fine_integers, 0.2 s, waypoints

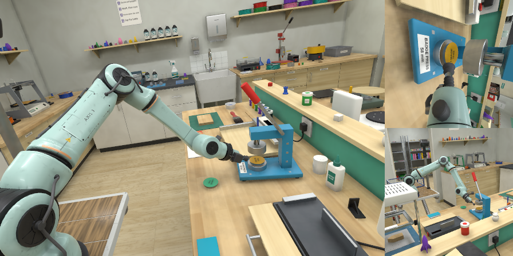R 812 365 943, 79 26 -56, 53 18 83, 40. Camera 605 -378 1423, 1 92 -39, 99 -7 -13
81177,36517,94292,13848,19213,10232,4000

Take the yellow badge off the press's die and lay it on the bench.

83305,36962,93837,13758,19092,10365,0
